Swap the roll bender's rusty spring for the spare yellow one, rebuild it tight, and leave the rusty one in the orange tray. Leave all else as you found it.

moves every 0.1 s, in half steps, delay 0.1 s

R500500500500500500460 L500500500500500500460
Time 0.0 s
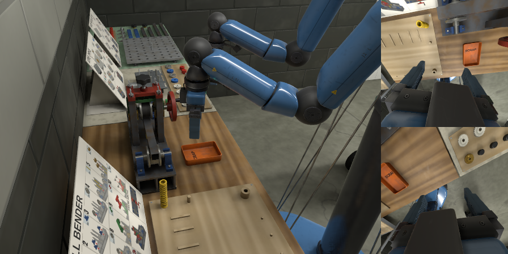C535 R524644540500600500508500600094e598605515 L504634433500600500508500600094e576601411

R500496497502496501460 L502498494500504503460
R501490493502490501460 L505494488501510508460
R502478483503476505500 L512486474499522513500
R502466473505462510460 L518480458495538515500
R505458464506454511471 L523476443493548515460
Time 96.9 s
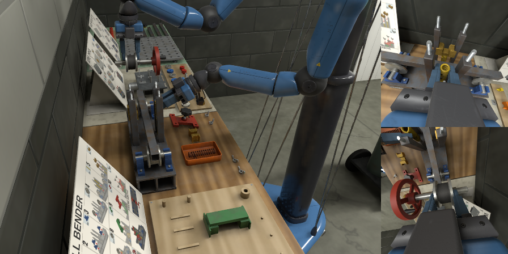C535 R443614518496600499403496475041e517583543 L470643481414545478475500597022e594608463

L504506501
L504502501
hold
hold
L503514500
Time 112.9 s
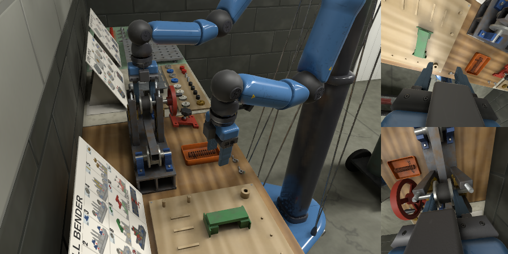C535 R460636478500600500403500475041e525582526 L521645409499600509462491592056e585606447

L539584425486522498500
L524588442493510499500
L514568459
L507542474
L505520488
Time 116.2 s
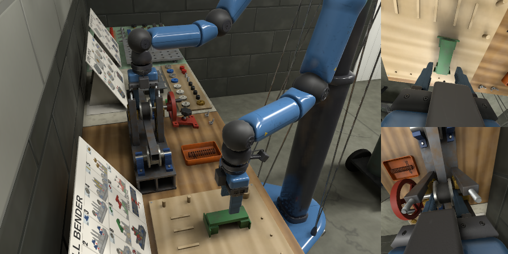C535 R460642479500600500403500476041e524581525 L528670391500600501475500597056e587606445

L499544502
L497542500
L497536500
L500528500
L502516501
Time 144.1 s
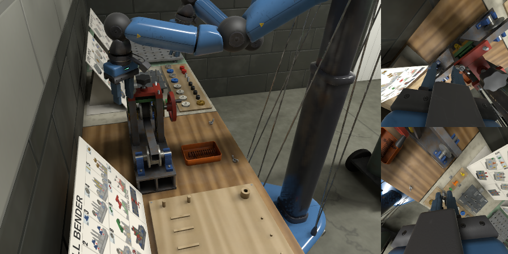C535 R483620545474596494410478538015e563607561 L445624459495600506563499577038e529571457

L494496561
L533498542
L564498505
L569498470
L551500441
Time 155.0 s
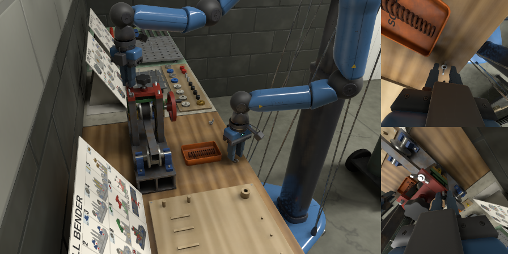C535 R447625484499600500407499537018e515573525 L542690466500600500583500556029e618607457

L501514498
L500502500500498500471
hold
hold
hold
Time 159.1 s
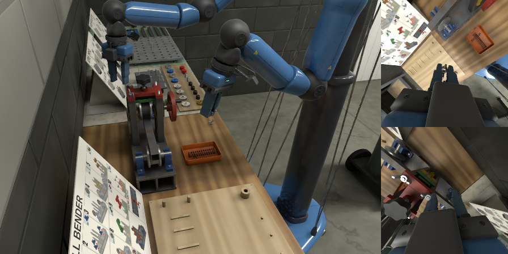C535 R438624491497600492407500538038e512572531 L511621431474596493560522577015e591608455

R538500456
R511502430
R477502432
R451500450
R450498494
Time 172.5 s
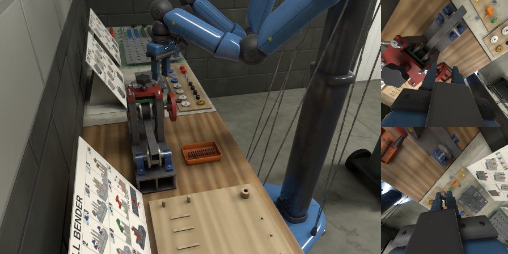C535 R482621545475597494410479538015e563607561 L474624499494600501563503578038e550590475

L490500444
L452500476
L431502512
L441500544
L468498565
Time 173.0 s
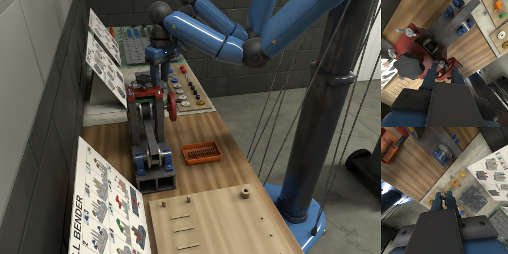C535 R482620544475597494410479538015e563607561 L471624490495600501563502578038e548589472

L514498551
L551498526
L570498487
L565498453
L530500438
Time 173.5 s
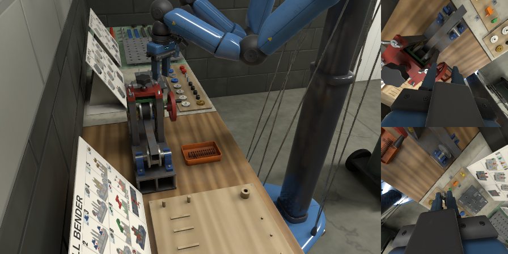C535 R482621545475597494410479538015e563607561 L474624499495600501563503578038e551590475

L486500446
R497500500 L452502479
L436502513
L456500517
L482498508499500502488
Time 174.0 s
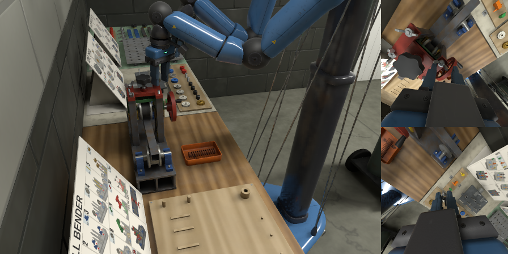C535 R482620544475597494410479538015e563607561 L471624490496600501563502578038e548589472

L498500499498500499500
L504502495500500497500
L505504491500500494500
L502506491500500494500
L501506496
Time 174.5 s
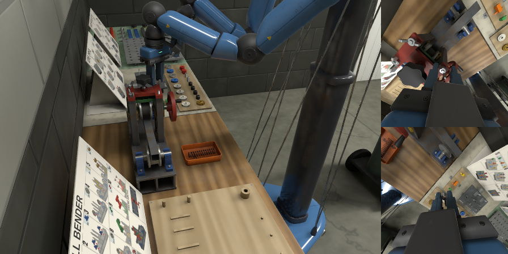C535 R482621545475597494410479538015e563607561 L469625491497600500563502578031e545587472

L498500499498500499474
hold
hold
hold
hold
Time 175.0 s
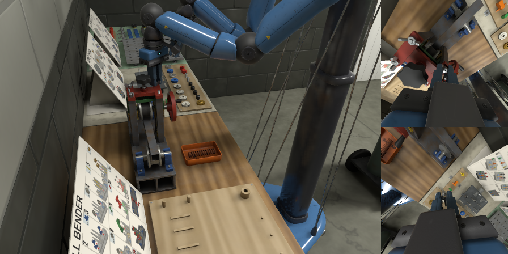C535 R482621545475597494410479538015e563607561 L469626489500600500563500578015e545586472

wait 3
L499496502
hold
hold
L499496502500524500500
L499496502500548500500
L499496502500556500500
L499496502500556500500
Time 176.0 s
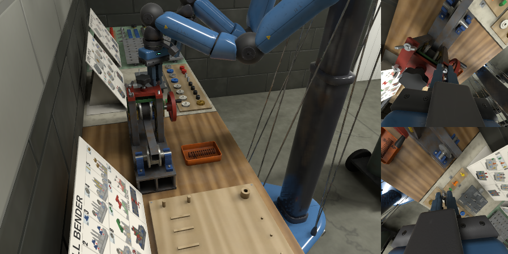C535 R482621545475597494410479538015e563607561 L469626489500600500578500562015e545586472

L499496502500556500500
L499496502500558500500
L499496502499560502500
L499496502499558502500
L499496502500544500500
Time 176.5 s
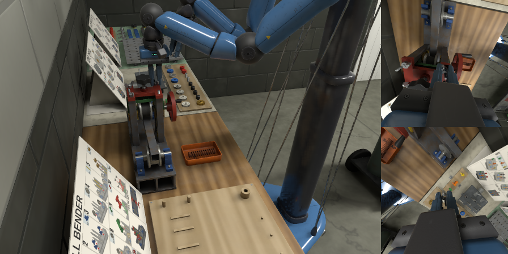C535 R482621545475597494410479538015e563607561 L469626489500600500599500517015e544586472

L499496502502532501500
L500500500500498500500
hold
hold
hold
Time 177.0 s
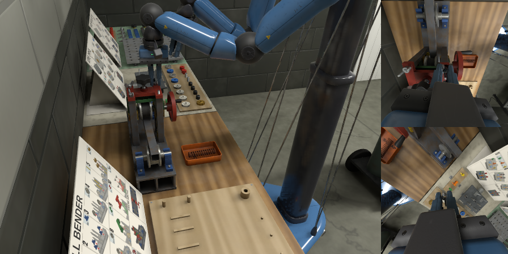C535 R482621545475597494410479538015e563607561 L469626489501600500600499508015e544586472

hold
L500500500500498500511
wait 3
L500498500
L502484501
R501498498 L503466500500500503500
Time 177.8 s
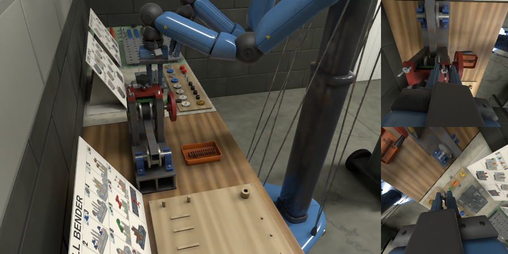C535 R482621545475597494410479538015e563607561 L469626489501600500600499508026e544586472

R503498487500496500500 L517458493502496513500
R504498471502492501500 L539462486506490524500
R509496444502488501500 L570476471508482528500
R514492417502482501500 L596492456509474526500
R517492401502476501500 L601504442511460518500
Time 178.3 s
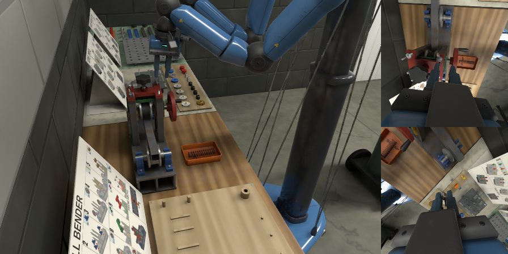C535 R483620538475597493408478533015e562607559 L477617486485599503598514516026e556595469

R516492393499474502500 L591510428513448509514
R513492387497474500500 L571514421513440503500
R512494389498472499500 L554516420514436499500
R506494389498472496500 L545518420514434496500
R498494390501474493500 L543518420512434495500
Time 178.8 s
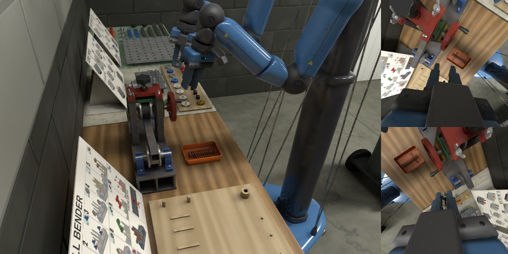C535 R487618508476596488403477509015e557605551 L499619467474596504576518562027e582606460

R478496394505478491500 L545516420511434496500
R457498400509484487500 L547514419511434496500
R445500410513488482500 L544516419510434495500
R442502426517490480500 L543516420510434495500
R458510453514494483500 L541514425508438497500
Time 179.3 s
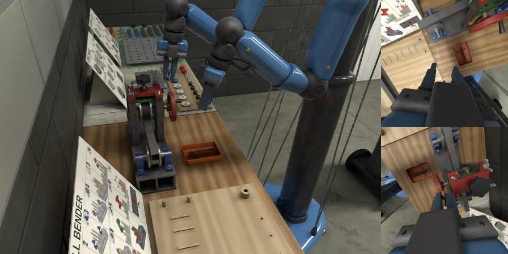C535 R479618480490599492401489490015e540594532 L511623445476597499523507597040e593608457

R479516479510498488500 L540514429508442497500
R493512496 L532508448505456497500
L522504469501472498500
R502498504500500500500 L512502486500486500500
L504500495
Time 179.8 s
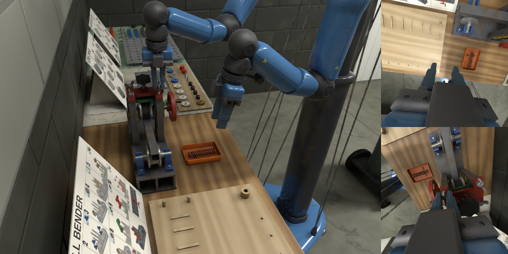C535 R473621473500600501401500486015e531585523 L520627428480598495477500597040e597608457

hold
hold
hold
hold
hold
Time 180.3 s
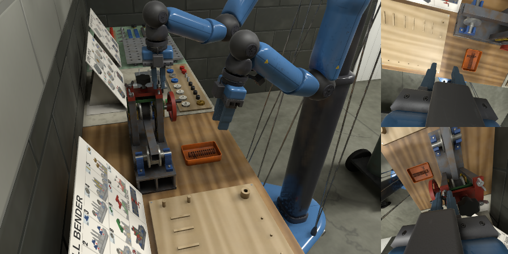C535 R473621473500600501401500486015e531585523 L521627427480598495475500597040e597608457

hold
hold
hold
hold
R500502500 L502500501
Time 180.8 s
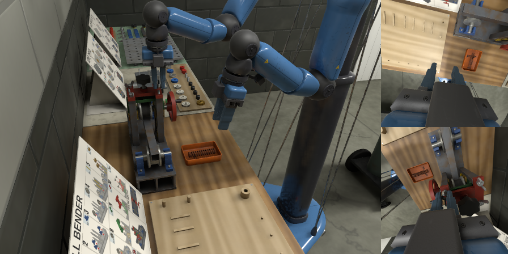C535 R474621473500600501401500486015e531585523 L521627427480598495475500597040e597608457

R500506500 L502500501
R499508502
R499510502
R499512502
R500510500
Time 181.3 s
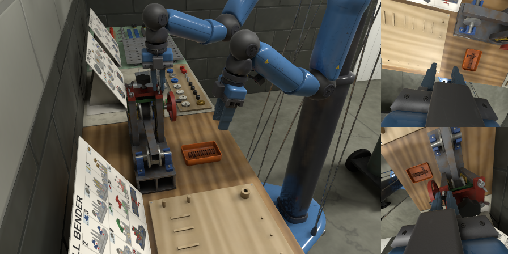C535 R473623473500600501401500486015e531585524 L521627427480598495475500597040e598608457

R500510500
R500510500
hold
hold
R502502501500528500500
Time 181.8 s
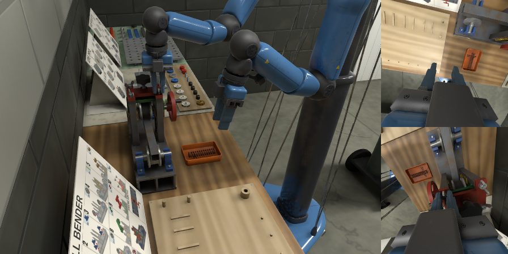C535 R473625473500600501401500486015e531586524 L521627427480598495475500597040e598608457

R502502501500558500500
R502502501500568500500
R502502501500564500515
R502502501500540500500
hold
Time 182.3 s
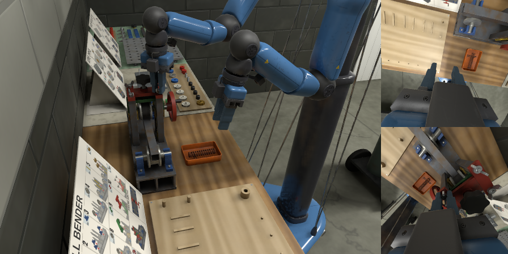C535 R473625473500600500406500535015e531586524 L521627427480598495475500597040e598608457

hold
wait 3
R500498500
R500498500499500502508
R503496497496500505500
R510496501493500508500
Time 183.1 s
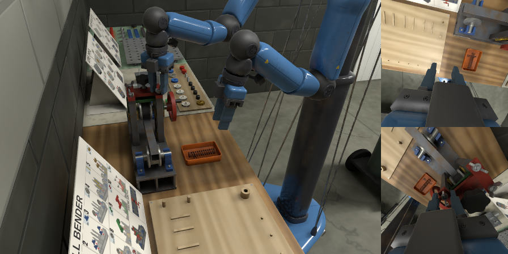C535 R473625473500600500407500537030e532586524 L521627427480598495475500597040e598608457

R529498522
R545498539
R549498511
R540500469
R511502438500500500500
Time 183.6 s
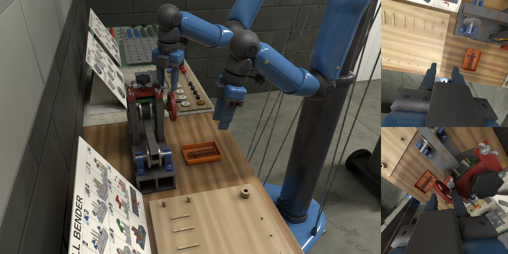C535 R481624477496600497407497537039e539593529 L521627428480598495475500597040e598608457

R480500425
R457498446
R445498484
R460500531
R485498566
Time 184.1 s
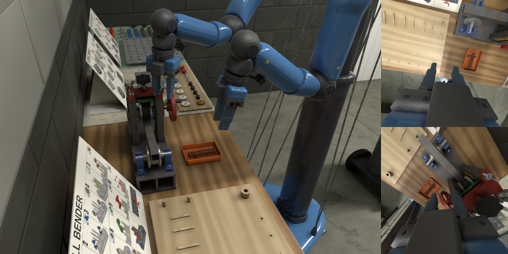C535 R476625465497600498407498537038e533585521 L521627427480598495475500597040e598608457

R520500575
R548500560
R553498512
R544500464
R512500434
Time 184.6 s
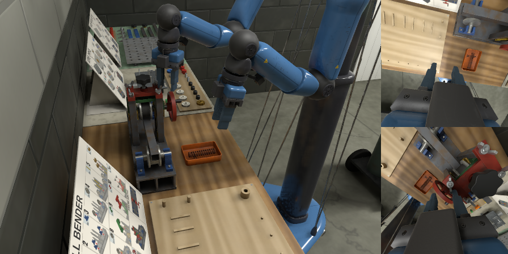C535 R481624478496600496407497537039e539593529 L521627428480598495475500597040e598608457

R477500422
R454500447
R444500491
R462498538
R488496569
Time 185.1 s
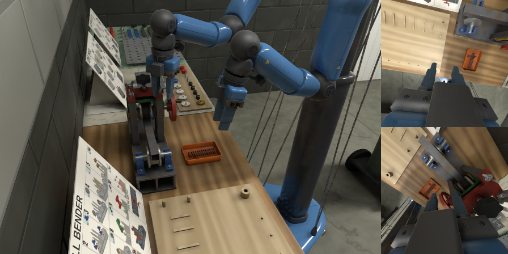C535 R476625464496600498407497537038e533585521 L521627427480598495475500597040e598608457

R525498572
R551500555
R554500507
R543500463
R511500433
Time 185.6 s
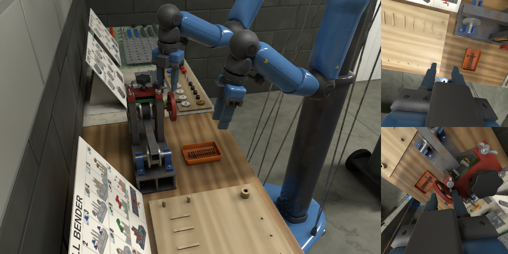C535 R481624477495600496407497537039e539593529 L521627428480598495475500597040e598608457

R475500425
R453500451
R446500493
R463498539
R489496570
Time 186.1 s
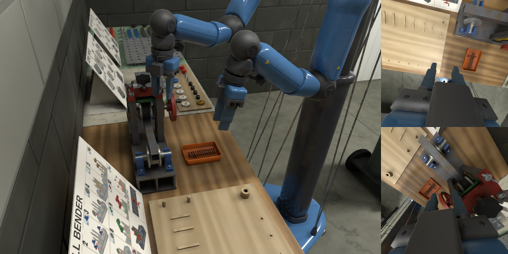C535 R476625465497600498407498537038e533585521 L521627427480598495475500597040e598608457

R525498572
R553500552
R554500505
R540500460
R508500430
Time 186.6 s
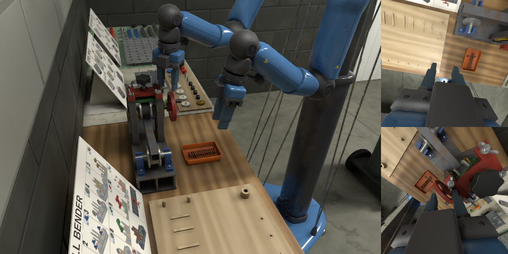C535 R481624477496600496407497537039e540593529 L521627428480598495475500597040e598608457

R475500425
R453500454
R446500495
R466498539
R493496566
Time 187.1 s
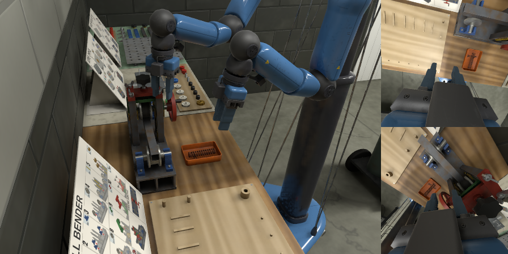C535 R475625465497600498407498537038e533585521 L521627427480598495475500597040e598608457

R505498552
R504500522500500500488
R499502502503500497500
R494506495505500497500
R492506493505500494500
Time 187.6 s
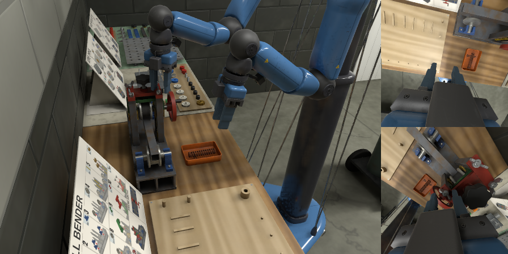C535 R474625474497600497407498537038e534588526 L521627428480598495475500597040e598608457

R494504495504500495500
R497502497503500497500
R500500500500500500474
hold
hold
